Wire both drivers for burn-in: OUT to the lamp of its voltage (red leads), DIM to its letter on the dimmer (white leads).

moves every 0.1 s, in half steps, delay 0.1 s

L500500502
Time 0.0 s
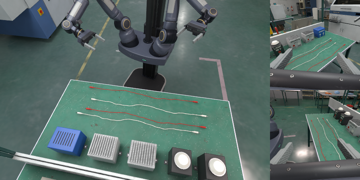C555 R440659444585534459462486409110e428607528 L573644436426524437439514578110e570604529

B504501503
R502498502 B513503510
L502500498 B527507520
B540511529
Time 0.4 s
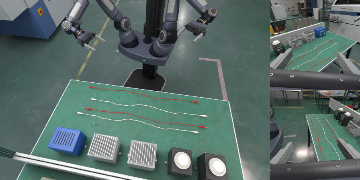C555 R441659437586534461464485408110e426607521 L574644433427523435437514576110e569604526

B551514537
B559516543
B562517545
B563518547
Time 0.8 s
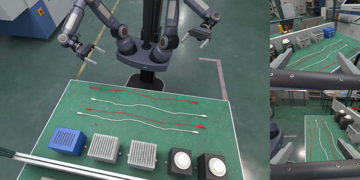C555 R448659404590534472475485404110e423607486 L580644415435524427428514568110e564604507

B559517545
R502498504 B555516542
B547513535
B534509525
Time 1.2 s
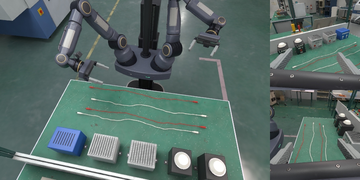C555 R458660372592534483487486402110e424607451 L589645399444524421421514560110e562604489

B521505516
hold
hold
hold
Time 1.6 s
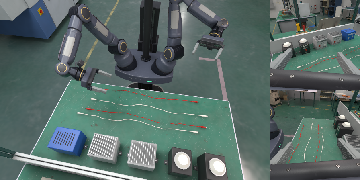C555 R461659366593534485490486402110e425607444 L591644396447524419419514557110e561604485

hold
hold
hold
hold
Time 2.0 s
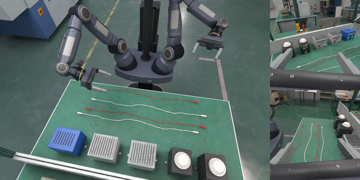C555 R461659366593534485490486402110e425607443 L591644396447524419419514557110e561604485

R499514512495488506460 L507500487504490500460
R496530524489474511460 L513502467510480501460
R491546531484460517460 L521508446516470503460
R489552537482452520500 L526512434520464506500
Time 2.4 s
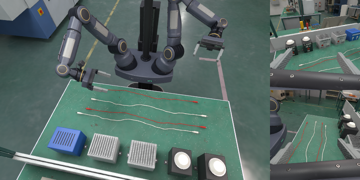C555 R461663369592538494502480402110e424608441 L592645391454527416414511551105e560604484

R488554539482446520500 L530518430519460508460
R489552537482446520460 L533524429519460510460
R487550535484444521460 L535532425519460512460
R485546533484444521460 L537540421519460514472
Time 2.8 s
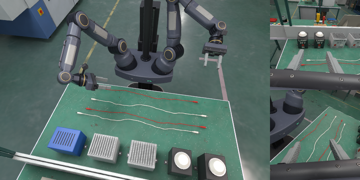C555 R457676377581554525545471416070e423612433 L599650375478539411403499524040e557600476

R483542531486442519460 L535548423517460516500
R482538526488442517460 L533556427516462518500
R482536522491442515471 L531564428516464520500
R480532520491442515500 L528570432516466522500
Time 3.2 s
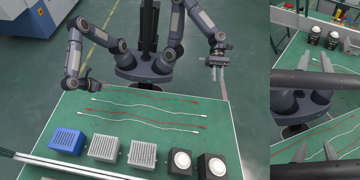C555 R454684382558566548578472444026e424615425 L606661359496549413401485496026e566596465

R478530516491442513500 L522574438516468522500
R477528512491440513500 L517580441518468520500
R475528508491440511500 L511584447518468518500
R476526504493442509500 L506588452519468516500
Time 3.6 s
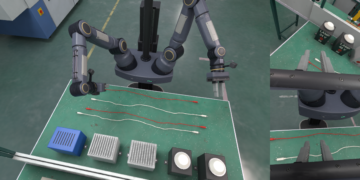C555 R449690384528573562596477483025e427617420 L609677346507559420408473472026e581595451

R474528502493440509500 L500590456519466514500
R472526496493440509500 L494588459521464512500
R471528491491440507500 L487588467521462510500
R469530487491440505500 L484582474522462506500
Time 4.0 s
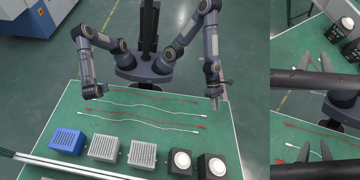C555 R443696383497577564595483525025e430619415 L609696338519571433421471447026e596600434

R467534483491438505500 L480576480520460502500e557548405
R468534479491440505500 L477568484520460500500
R466540475491440505500 L477562488518458496500
R464544471492440503500 L473556492519458494500
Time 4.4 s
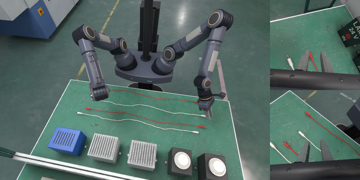C555 R437704378468580551576489564025e432619413 L604711333536580452440480423026e605610415

R461550466492440503500e493514489 L470550495517458493500
R459558462490440503500 L470548497517458493500
R457566460490440503500 L470544499515458491500
R459568460490444505500 L472538501515460491500
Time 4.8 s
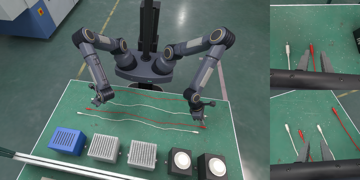C555 R429716370449581529543495590025e430622411 L598721332551582474465493407026e603622395

R467562467492454503500 L474528502511468491500
R478546476494466501500 L482516502509478493500
R487524489496482502500 L492506503504488496500
hold
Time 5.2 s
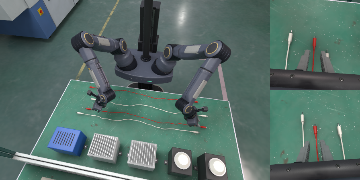C555 R423726365442581511518499598025e429625409 L594726332558581489481500402026e598628385

L500500502
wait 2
L500498502
L500498504
R498498504 L500496504
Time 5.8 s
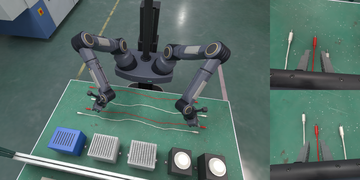C555 R423726365442581511518500598025e429625409 L594726332558581489481500402026e598628385

hold
hold
hold
R469516511 L530518499
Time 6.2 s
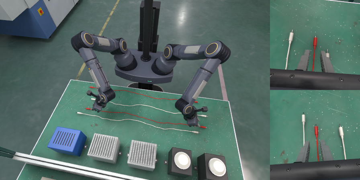C555 R423726365442581511519500598025e429625409 L594726332558581489481500402026e598628386

R440536521 L557538493
R434550524500502500500 L561550493500502500500
R454548518 L541546494
R477532510 L520532498
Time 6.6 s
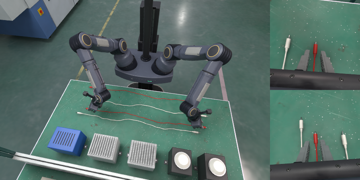C555 R413733368442581512519500598025e424628409 L603733331557581489481500402026e602632384

R491516505 L508516501
hold
hold
L500498502
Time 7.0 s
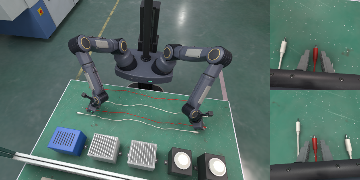C555 R411737369442581512519500598025e424629409 L605737331557581489480500402026e603634384

R500498500498500500474 L500498502500500500474
hold
hold
hold
hold
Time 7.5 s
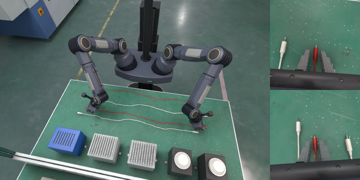C555 R411737369442581511519500598011e424629409 L605737331557581489480500402018e603634384

hold
hold
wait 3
R504466498500498500500e499486514 L496466500498504500500
R511432493500492500500e503466530 L492434495498512500500
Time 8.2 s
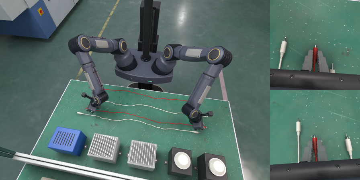C555 R411736369442581511519500598010e424628410 L605736331557581489480500402010e603632384

R528408478500470500500e512450541 L479412490500532500500
R547408464500450500500e518450542 L469416483500550500500
R561418449500438500500 L456424476500560500500
R565440446500436500500 L450438471500562500500
